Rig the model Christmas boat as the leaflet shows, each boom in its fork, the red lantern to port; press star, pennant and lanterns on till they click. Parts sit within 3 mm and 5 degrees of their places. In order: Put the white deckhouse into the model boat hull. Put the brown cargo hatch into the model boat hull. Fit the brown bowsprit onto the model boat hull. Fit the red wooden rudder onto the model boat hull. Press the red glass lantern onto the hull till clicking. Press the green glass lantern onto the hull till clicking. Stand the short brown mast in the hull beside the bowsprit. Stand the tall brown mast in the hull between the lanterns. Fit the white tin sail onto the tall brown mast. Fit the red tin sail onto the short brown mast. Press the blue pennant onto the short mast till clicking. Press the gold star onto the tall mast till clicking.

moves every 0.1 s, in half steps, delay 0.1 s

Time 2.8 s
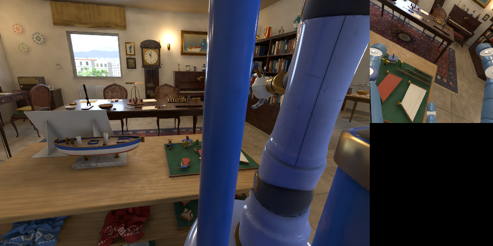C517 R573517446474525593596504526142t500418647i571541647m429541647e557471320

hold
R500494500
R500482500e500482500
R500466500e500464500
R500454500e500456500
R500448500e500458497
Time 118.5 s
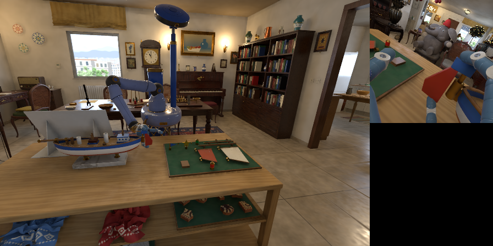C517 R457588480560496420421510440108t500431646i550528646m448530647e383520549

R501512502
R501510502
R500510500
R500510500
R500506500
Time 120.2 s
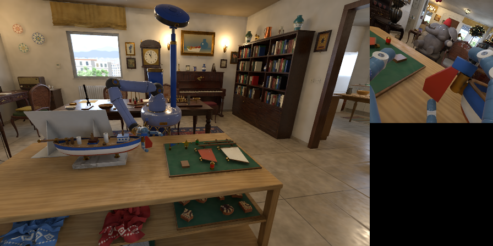C517 R457592480560496420421510440122t500431646i560535647m440535647e383524548

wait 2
R485500520t500505500i495497500m505497500
R475502542501498504500t500511500i490494500m510494500
R490502547505490516500t500511500i489494500m511494500
R519500542508482529500t500508500i489494500m511494500
R544500531510476541500t500505500i489494500m511494500
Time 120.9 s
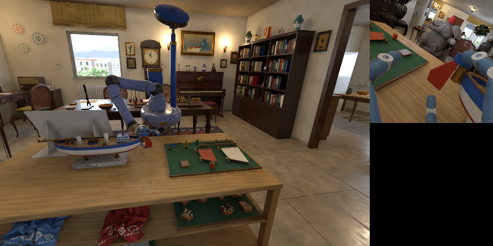C517 R455593489565506424424503435097t500443646i549528646m451528646e383515551

R556498521510472546500t500504500i489494500m511494500
R562498516506470549500t500506500i490494500m510494500
R565498514504468549500t500508500i490494500m510494500
R567498510501468551500t500508500i490494500m510494500
R569498505496466552500t500511500i490494500m510494500
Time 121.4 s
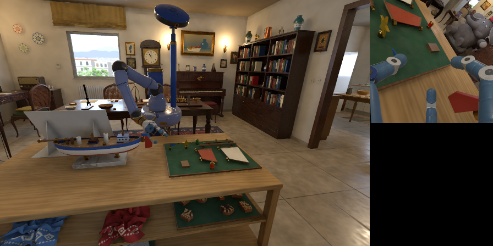C517 R472594494573540444449477417067t500452646i534520647m467520647e403492546

R573498497492464553500t500512500i490494500m510494500
R578498488490464554500t500512500i491495500m509495500
R585500474487466554500t500512500i496497500m504497500
R589500461485468554500t500512500i497498500m503498500
R591498447484472550500t500504499i493496498m507496498
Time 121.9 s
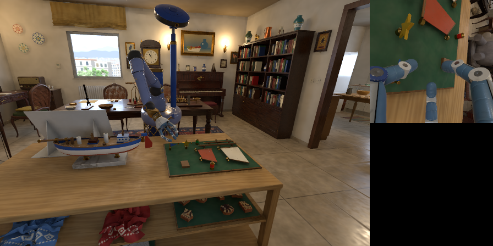C517 R494595489560569460496453412039t500471646i523513647m477513647e431479543

R590498437483478545500t500501500i499499500m501499500
R588500431485484541500t500502499i498499499m502499499
R588498431486490537500t500510498i491495496m510495496
R585498430491494533500t500501501i502501501m498501501
R585500430491496530500t500500501i499500500m501500500
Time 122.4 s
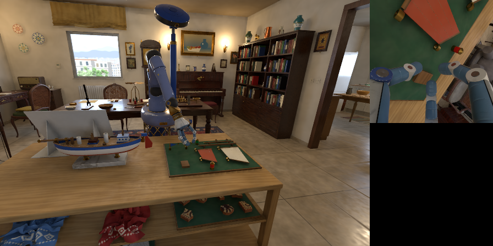C517 R518595472539582459528447420023t500478645i516509644m485509644e459481539

R584504429493498526500i506504502m494504502
R584508432495502522500m496502501e570564471
R570518437495504517500e558570470
R554528446496504511500
R532534461498502507500
